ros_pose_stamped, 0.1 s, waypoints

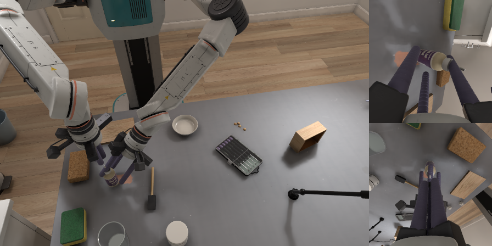R 738 -123 157, -1 0 -100, -26 -97 0, 9. L 731 -109 50, 30 -65 -69, 29 -63 72, 63. Camera 1164 67 787, -63 9 -77, 17 99 -2
right_pose: {position: {x: 0.7382, y: -0.1229, z: 0.1575}, orientation: {x: -0.992, y: 0.130, z: 0.003, w: 0.001}}
right_gripper: {position: 0.0091}
left_pose: {position: {x: 0.7314, y: -0.1093, z: 0.0501}, orientation: {x: 0.899, y: 0.200, z: 0.084, w: 0.381}}
left_gripper: {position: 0.0628}

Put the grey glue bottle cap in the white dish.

right_pose: {position: {x: 0.7380, y: -0.1223, z: 0.1577}, orientation: {x: -0.992, y: 0.130, z: 0.002, w: 0.001}}
right_gripper: {position: 0.0002}
left_pose: {position: {x: 0.7277, y: -0.0987, z: 0.0612}, orientation: {x: 0.899, y: 0.199, z: 0.086, w: 0.381}}
